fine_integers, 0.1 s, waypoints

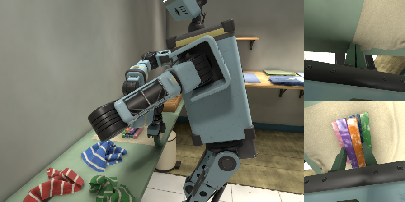R 376 -7 52, 0 1 -100, 100 -1 0, 37. L 214 100 21, 0 -21 -98, -1 -98 21, 1. Base. Camera -40 988 548, 28 -90 -32, -96 -28 -3
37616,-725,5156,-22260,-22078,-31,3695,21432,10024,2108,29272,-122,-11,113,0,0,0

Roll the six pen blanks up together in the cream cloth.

37614,-726,4841,-22216,-22173,-87,23,21415,9985,2108,29317,-148,-26,13,27,24,-3
